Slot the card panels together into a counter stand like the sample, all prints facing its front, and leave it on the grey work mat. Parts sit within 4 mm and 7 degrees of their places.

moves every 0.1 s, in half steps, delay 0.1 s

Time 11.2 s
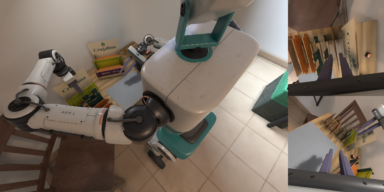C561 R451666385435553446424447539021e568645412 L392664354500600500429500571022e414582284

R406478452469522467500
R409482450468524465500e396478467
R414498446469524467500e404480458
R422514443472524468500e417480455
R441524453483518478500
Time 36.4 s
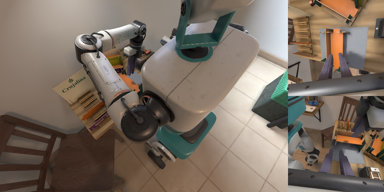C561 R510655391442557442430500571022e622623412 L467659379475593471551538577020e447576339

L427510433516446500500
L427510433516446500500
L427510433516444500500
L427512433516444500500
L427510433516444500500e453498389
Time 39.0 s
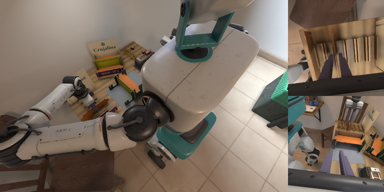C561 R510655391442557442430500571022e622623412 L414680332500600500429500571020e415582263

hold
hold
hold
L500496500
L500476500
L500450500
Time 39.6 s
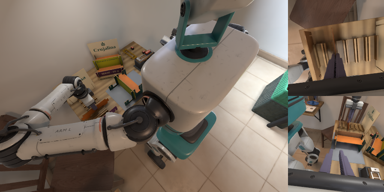C561 R510655391442557442430500571022e622623412 L414680332500600500429500571002e415582263

L500420500
L501400502499498498500
L511400507500488496500
L523412517500476491500e503468505
L536444528499462487500e499474519
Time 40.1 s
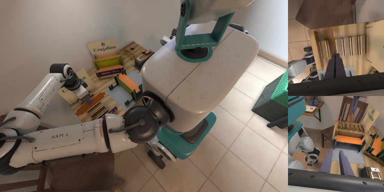C561 R510655391442557442430500571022e622623412 L415659332501600501427500568002e416576258

L546476536498450485500e496486530
L551494540499444482500e495496528
L549496541501444481500e496498525
L549496541501444481500
L550496543502442483500
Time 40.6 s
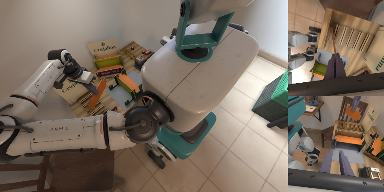C561 R510655391442557442430500571022e622623412 L427650342515599503405513528002e416572265

L550494543502442483500
L549494541501444481500
L549494541501444481500
L547494542499444482500e500494512
L547494542499444482500e501490513
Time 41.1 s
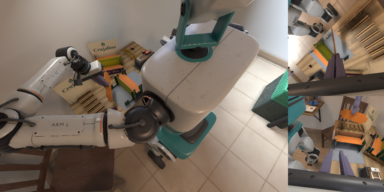C561 R510655391442557442430500571022e622623412 L441649353527595515408530476002e415572269

L547496542502444483500
L539506535501452486500
L529516527500464488500
L516530516500478493500
L506536506
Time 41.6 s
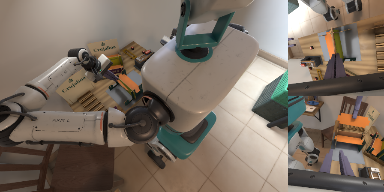C561 R510655391442557442430500571022e622623412 L452650364530591528433541438002e415571273

L500524500
hold
hold
hold
L500506500
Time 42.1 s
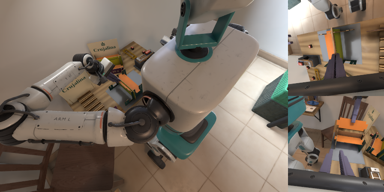C561 R510655391442557442430500571022e622623412 L453655364530591530436542436002e415574274

L501514502
L501532502
L500548500
L500562500
L502570499e497524515
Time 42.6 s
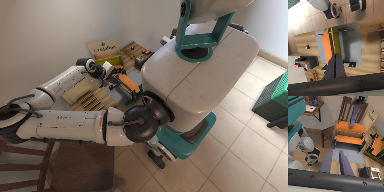C561 R510655391442557442430500571022e622623412 L453663364530591529436542436002e414577276

L500574500e498528517
L498570501e499530519
L500554500
L499536498
L500520500
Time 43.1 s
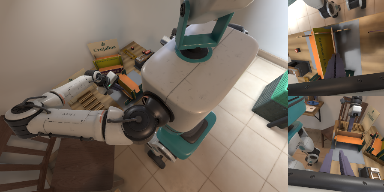C561 R510655391442557442430500571022e622623412 L453681364530591529436542436002e414584280

L500506500
hold
hold
hold
L500500500500502500518
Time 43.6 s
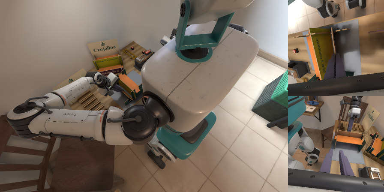C561 R510655391442557442430500571022e622623412 L453682364530591530436542436002e414586281

hold
hold
hold
hold
L494508494
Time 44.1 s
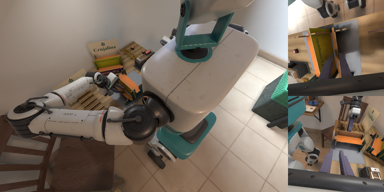C561 R510655391442557442430500571022e622623412 L453682364530591529435542436020e414586281

L489518488
L485524486
L482524485
L480514481
L478496478
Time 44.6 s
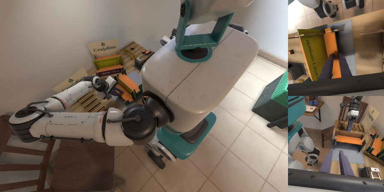C561 R510655391442557442430500571022e622623412 L449687361530591529435542436020e414588278

L472460472
L468428468
L470420464499508503500
L475430461499520505500e507466452
L481456458499536510500e506476474
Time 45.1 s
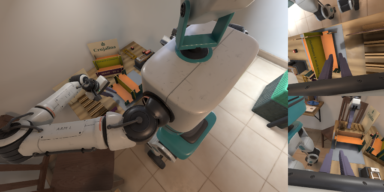C561 R510655391442557442430500571022e622623412 L441673352530591528432541439020e414583265

L487482457499550514500
L489496456500554516500
L486498455500554516500
L484498456498554517500
L487498457498554517500
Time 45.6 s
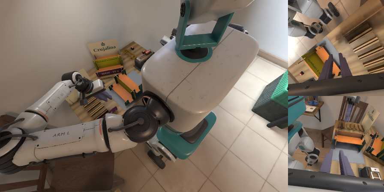C561 R510655391442557442430500571022e622623412 L437668340527595515407529478020e416580259

L487496457501554518500
L484496456501554518500e505490485
L484498456498554517500
L485498458498554517500
L485496458500554516500
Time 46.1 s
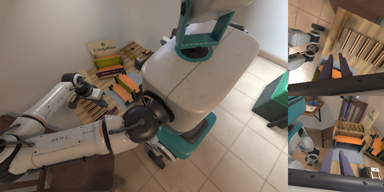C561 R510655391442557442430500571022e622623412 L433668328515599504405513528020e417578255

L485498458500554516500
L484512461500552516500
L487528466499546514500
L492540477498530508500
L497544490498514504500
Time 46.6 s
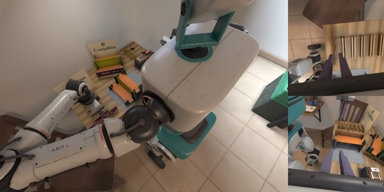C561 R510655391442557442430500571022e622623412 L429671318501600500427501569020e420579247

L499528498e496504509
Le499496505
L500500500
hold
L500502500
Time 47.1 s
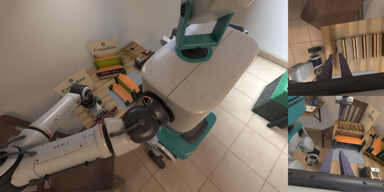C561 R510655391442557442430500571022e622623412 L429676317500600499430500571020e419580248

L497512499
L497526499e498520497
L499532498
L501528497
L500516500
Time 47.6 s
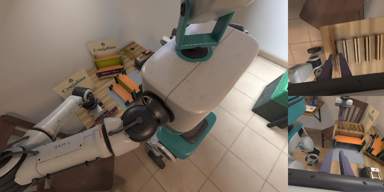C561 R509655391442557442430500571022e622623412 L429682317500600499430501571020e419584249

hold
hold
hold
L500500500501500502480
hold
hold
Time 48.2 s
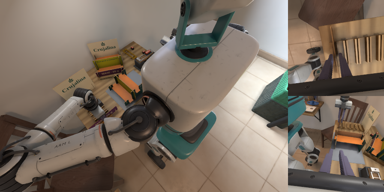C561 R510655391442557442430500571022e622623412 L429683317499600500430500571017e418584249

hold
L500488500
L500466500
L502442503502502499500
L502424508500506500500
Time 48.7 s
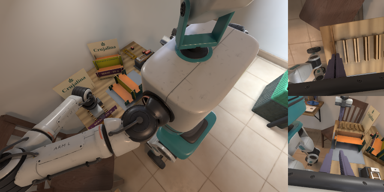C561 R510655391442557442430500571022e622623412 L429678317499600500430500571002e419583248

L508432518499520498500
L515462535499538498500
L520486546500550500500e483480558
L522496550500554500500
L521498553500556500500
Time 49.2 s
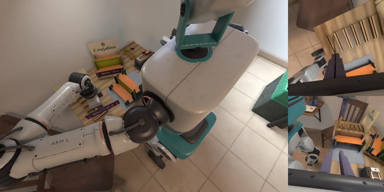C561 R509655391442557442430500571022e622623412 L432666325500600500455500589002e418578253

L523500552500556500500
L523498552502556499500
L523498552502556499500
L523498552500556500500
L521498553501556502500e499492563
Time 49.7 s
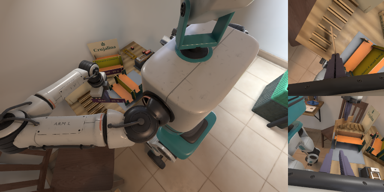C561 R510655391442557442430500571022e622623412 L439666339500600500507500600002e414577270

L520498551503556501500e503488558
L522498550502556499500e505496557
L522498550500556500500
L521498548500554500500
L517506538502542499500
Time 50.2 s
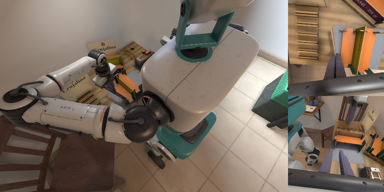C561 R510655391442557442430500571022e622623412 L444665354500600500558500582002e415575286

L511520524502526499500
R500500500 L504522511501512502500
L499512503
L500502500500500500500
hold
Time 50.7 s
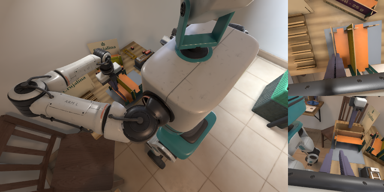C561 R510655391442557442430500571022e622623412 L446668358500600500571500570002e416577293

hold
L498520501
L498542501
L500558500
L500560500
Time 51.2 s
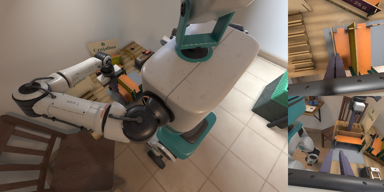C561 R510655391442557442430500571022e622623412 L446674358500600500571500571002e416580294

L500550500
L500534500
L500518500e501502506
hold
hold
